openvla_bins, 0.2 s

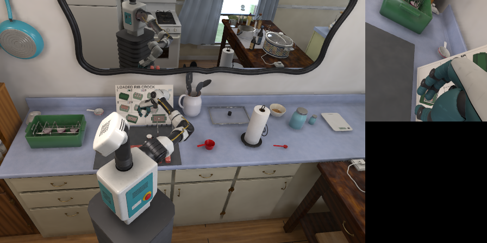R -273 -44 1747, -20 75 63, -96 -27 0, 14, tips 15 32 124, 24 61 125, 6 61 126, -10 40 66, -22 39 59. Base. Camera 1312, 7 -74 -66

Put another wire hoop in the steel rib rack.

128 128 128 128 128 128 36 128 128 128 128 128 128 128 128 128 128 128 128 128 128 128 119 120 125
